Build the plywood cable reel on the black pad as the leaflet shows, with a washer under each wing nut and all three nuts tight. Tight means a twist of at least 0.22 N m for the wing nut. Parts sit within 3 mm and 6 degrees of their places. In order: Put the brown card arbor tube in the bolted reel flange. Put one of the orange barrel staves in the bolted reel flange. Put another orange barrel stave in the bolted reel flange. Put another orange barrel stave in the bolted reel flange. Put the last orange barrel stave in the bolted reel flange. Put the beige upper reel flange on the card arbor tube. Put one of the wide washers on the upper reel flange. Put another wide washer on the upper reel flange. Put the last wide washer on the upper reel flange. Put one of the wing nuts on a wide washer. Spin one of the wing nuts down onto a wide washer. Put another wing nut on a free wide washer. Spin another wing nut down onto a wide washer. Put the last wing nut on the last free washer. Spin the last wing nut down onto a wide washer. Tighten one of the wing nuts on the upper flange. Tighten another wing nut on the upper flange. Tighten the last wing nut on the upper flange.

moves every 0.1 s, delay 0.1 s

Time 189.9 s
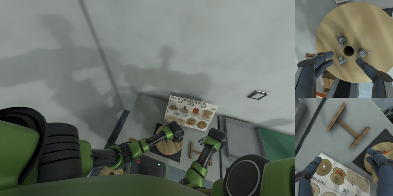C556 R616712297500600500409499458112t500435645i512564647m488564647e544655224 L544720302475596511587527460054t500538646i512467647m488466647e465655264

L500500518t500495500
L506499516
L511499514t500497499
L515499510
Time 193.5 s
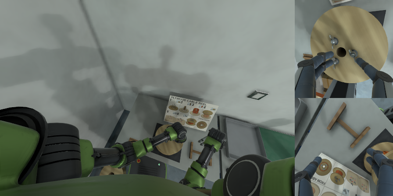C556 R616711297500600500409499458112t500435645i512564647m488564647e544655224 L550720300475596512587527460056t500540646i512467647m488466647e470653266

L482500503t500497500
L484500508t500495500
L487500513t500494500
L491500515t500493499
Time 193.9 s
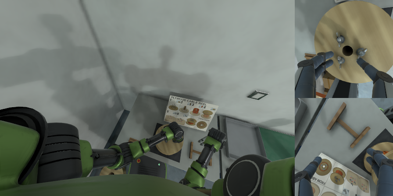C556 R616711297500600500409499458112t500435645i512564647m488564647e544655224 L545721301476596512587527460057t500540646i512467647m488466647e466655264

L496500517t500493499
L502499518t500493499
L507499516
L512499513
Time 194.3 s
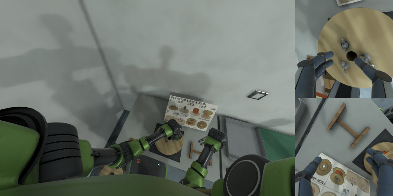C556 R616711298500600500409500458112t500435645i512564647m488564647e544655225 L544721306475596511587527459050t500534645i512467647m488466647e466654266

L516499509
L518499503t500501500
L519499497t500503501
L516500491t500504501
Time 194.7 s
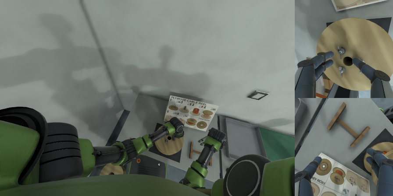C556 R616711297500600500409500458112t500435645i512564647m488564647e544655224 L549721309475596511587528459046t500529645i512467647m488466647e472653269

L513500487t500506501
L508500485t500507501
L504500484t500508501
L500500486
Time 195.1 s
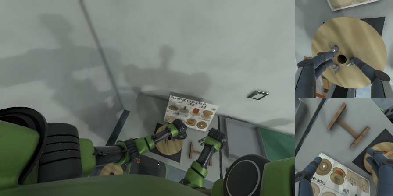C556 R616711297500600500409499458112t500435645i512564647m488564647e544655224 L553721305475596512587527460049t500532645i512467647m488466647e474652268

L497500489t500505500
Lt500504500
hold
Lt500501500
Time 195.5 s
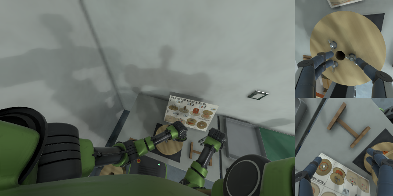C556 R616711297500600500409499458112t500435645i512564647m488564647e544655224 L552721303475596512587527460054t500538646i512467647m488466647e473653267

L499499498
Lt500499500
Lt500498500
L499499498500500500500
